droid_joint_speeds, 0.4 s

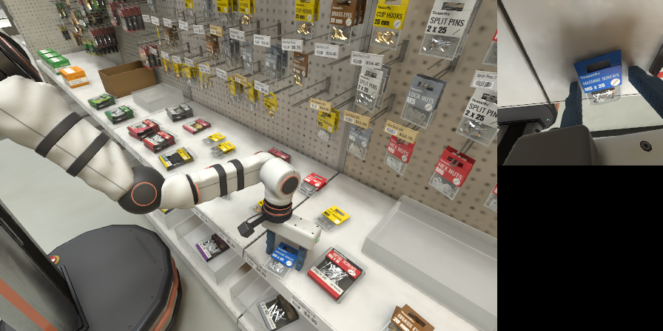R joints 20 27 62 22 -93 -24, 383 -420 17, -15 -4 -99, 20 -98 0, 69. Torso joints 497. Camera 87 -697 582, 52 61 -60, 73 -68 -5

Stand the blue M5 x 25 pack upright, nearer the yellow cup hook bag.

[0.05, 0.00, -0.09, -0.03, 0.04, -0.03, 0.56, 0.000]
